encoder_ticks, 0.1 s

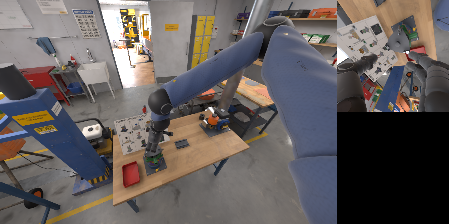R joints 109 14 -110 135 -64 -21 33, 553 97 332, 34 24 -91, -94 14 -32, 80, tips 0 -52 177, 15 51 178, -15 50 178. Torso joints 877. Base. Camera 143 -2 884, 77 1 -63, 2 -100 0
3293,2208,800,3581,1325,1807,2429,80,0,-52,177,15,51,178,-15,50,178,877,0,0,2048

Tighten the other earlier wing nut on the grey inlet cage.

done
